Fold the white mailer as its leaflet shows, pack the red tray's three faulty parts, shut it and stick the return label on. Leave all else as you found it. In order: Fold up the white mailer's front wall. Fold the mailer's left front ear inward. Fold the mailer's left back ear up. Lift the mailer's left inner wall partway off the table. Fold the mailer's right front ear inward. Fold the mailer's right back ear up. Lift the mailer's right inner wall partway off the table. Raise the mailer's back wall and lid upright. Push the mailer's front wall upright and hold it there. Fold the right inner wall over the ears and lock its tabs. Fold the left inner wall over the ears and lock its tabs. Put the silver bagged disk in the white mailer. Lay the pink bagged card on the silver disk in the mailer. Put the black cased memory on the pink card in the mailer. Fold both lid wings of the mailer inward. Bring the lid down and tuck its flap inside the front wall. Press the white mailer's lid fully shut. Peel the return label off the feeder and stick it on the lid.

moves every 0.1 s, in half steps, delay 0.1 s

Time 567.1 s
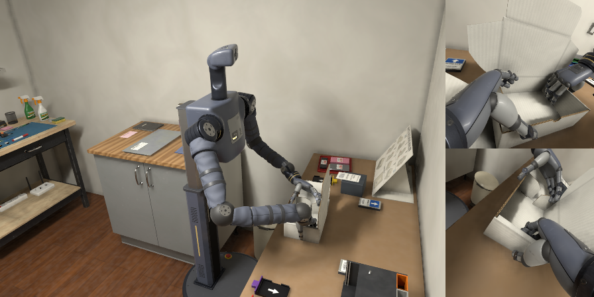C524 R571740543499600500541500591028t515537625i521580625m504581625r488579622l472574609e489679504 L583727586480558421410520538096t516517621i521390622m504390623r489395621l478389597e533694702

R503502500t500503500
R504502501t500507497i500495500m500498500l500504500
R504502504t502518492i500489499m500495500r500497499
Rt504528486i499483498m500492499r500495499
Rt503527486l500499500
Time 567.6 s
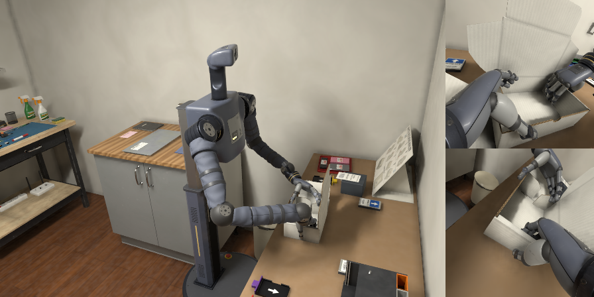C524 R571741543499600500541501591021t516541624i521576625m504578625r488577621l472577609e489679504 L583727586480558421410520538096t516517621i521390622m504390623r489395621l478389597e533694702

Rt503527487i500489498m500494499r500497500l500499500
Rt502521490i500493498m500496499r500497500
R508498508501500499500i500493498m500497499r500497500l500499500
Rt502520490i500491498m500497500
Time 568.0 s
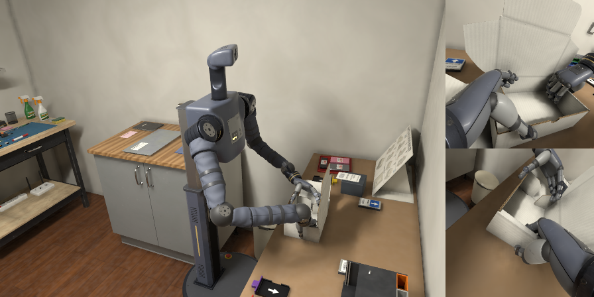C524 R570741542499600499541501591006t516549621i521568624m504571623r488572621l472576609e489679504 L583727586479558421410520538096t515517621i521390622m504390623r489394621l477388596e533694703

Rt502521490m500498500r500497500
Rt502521489m500498500l500499500
Rt502523489i499489497m500497499r500498500
Rr500498500l500499500
Rr500498500l500499500
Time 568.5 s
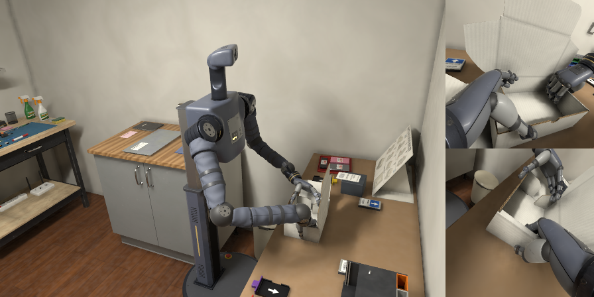C524 R571741542499600499541501591004t516549622i521568624m504569623r488569621l473575609e489679504 L583727586479558421410520538096t515517621i521390622m504390623r489394621l477388596e533694703

Rr500498500
Rr500497500l500499500
hold
Rt501520490i500490498l500499500 L493514501m500499500l497505504
R506502506499502501500t501518491i500491498m500498500 L490492501t500502499i500498499m500498499r498496499l496504503
R504508501496502501500t500517492i500492498m500499500 L482470501t499500500i500506503m500506502r498506500l495512508
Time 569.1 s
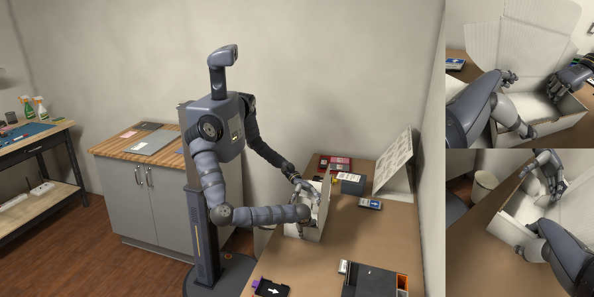C524 R571741542499600499541501591004t516549623i521568624m504569623r488568621l473574609e489679504 L583727586479558421410520538096t515517621i521390622m504390623r489394621l477388596e533694703

R500512497496502501500t500515493l500499500 L465448499i500511504m500512503r499508501l496515509
R496514496496502501500t500514493 L448442493499502507500t500499500i500512503r500507501
R496514496497502503500t500513494 L434448476496504507500i500509501m500507501r500506500
L431462456494508508500i500505500m500505500r500505500
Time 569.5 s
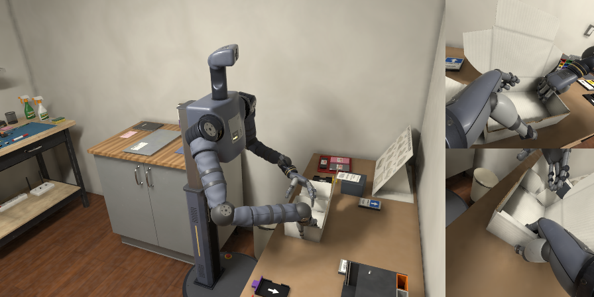C524 R571741543499600497542503591005t516550622i521569625m504570624r487569622l473573609e489679504 L575718586475557421409514539096t515517620i521400625m504399625r488401622l473406607e525695703

R497514494t500511495 L435478435493514513500t500501500i500503500m500504500
L441488421492518517500t500499501m500500499r500501500
Rm500497499 L446494415490518518500t500489503i500506501m500502500
R496514496 L446496415489518517500t500495502i500501500m500502500
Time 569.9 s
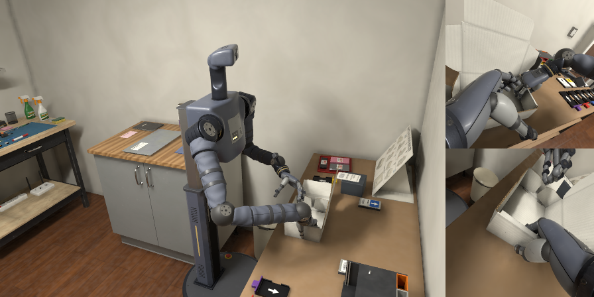C524 R571741543498600497542503591005t516550622i521569625m504570624r487570622l473573609e489679504 L560711574463550422412508546096t515517620i521405625m504404625r488405622l473407608e521699694

L446496415490518516500t500490503
L452502424492516514500t500494502
Rt500510496r500496499 L465522445494512511500t500491501
L480538469496508507500t500490502i500504501m500502500
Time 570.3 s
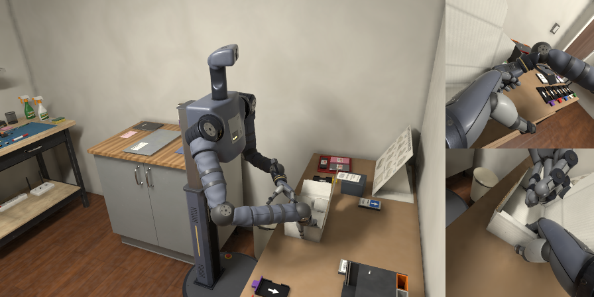C524 R571741543499600497542503591005t515550622i521569625m504570624r487570622l473573609e489679504 L548710556448539424418501557086t515507624i521406625m504405625r488405621l473407608e524703681

L493544487t500498500i500499500m500501500
L500542497t500499500i500499500
L503538500m500499500
L500540500l498498500
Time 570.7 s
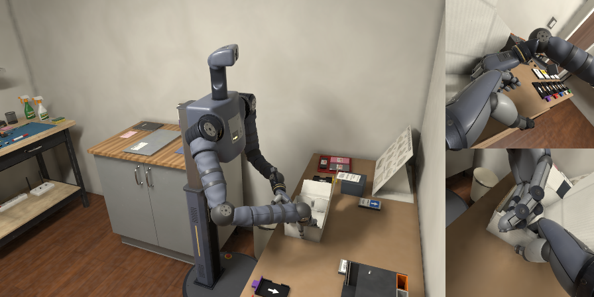C524 R571741543499600497542503591005t515550622i521569625m504570624r487569621l473573609e489679504 L545718552444535425420500560079t515501625i521407626m504407625r488405621l474407608e529703679

L500548500l494496499
L500550500l492496499
Lr498502500l489496500
Lr498504501l483494500
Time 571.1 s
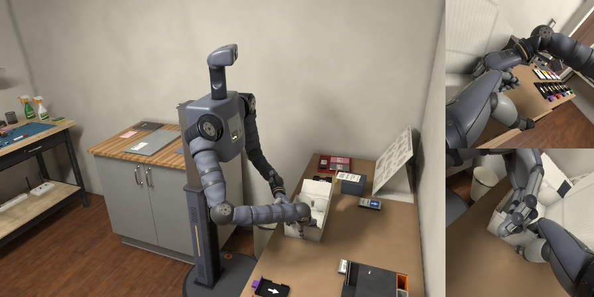C524 R571741543499600497543504590005t515550622i521569625m504570624r487570622l473573609e489679504 L545722552446536424420505559079t515500625i521406625m504406625r489401621l487409606e531703679

L499534499r498504501l478494500
Lr498505501
Lr497506501l476494500
Lr497507501l473491498
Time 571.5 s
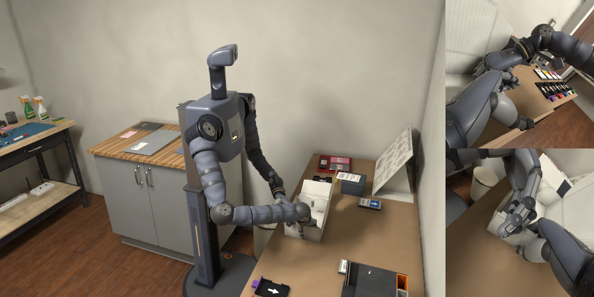C524 R571742543499600497543504590005t515550622i521569625m504570624r487570622l473573609e489679504 L545723552447537424420506559079t515500625i521406625m504406625r489401621l489409606e531703679

Lm500501500r497505501l472493499
Rt501509496r501495498 L497512500t500492500i500509500m500509500r499511501l480504503
L499482501t500489500i500512500m500512500r499514501l484505503
L506460517t500489500i500511500m500512500l486505502
